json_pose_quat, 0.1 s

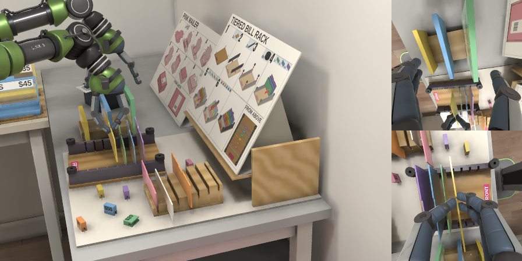R 501 12 121, -8 -29 -95, -99 9 5, 0, tips 0 -7 144, 12 7 146, -12 8 146. L 551 246 165, 0 0 -100, 96 -28 0, 126, tips 0 75 145, 12 -74 146, -12 -74 147. Base. Camera 352 -1324 691, 25 88 -41, 95 -29 -5
{"right": {"position": [0.501, 0.012, 0.121], "rotation": [0.129, 0.668, -0.728, 0.084], "gripper": 0.000, "thumb": [0.000, -0.007, 0.144], "index": [0.012, 0.007, 0.146], "middle": [-0.012, 0.008, 0.146]}, "left": {"position": [0.551, 0.246, 0.165], "rotation": [0.001, -0.800, -0.600, -0.001], "gripper": 0.126, "thumb": [0.000, 0.075, 0.145], "index": [0.012, -0.074, 0.146], "middle": [-0.012, -0.074, 0.147]}, "base": [0.000, 0.000, 0.000]}

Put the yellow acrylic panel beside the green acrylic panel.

{"right": {"position": [0.501, 0.013, 0.121], "rotation": [0.130, 0.666, -0.730, 0.084], "gripper": 0.001, "thumb": [0.000, 0.008, 0.137], "index": [0.012, -0.010, 0.137], "middle": [-0.012, -0.008, 0.138]}}
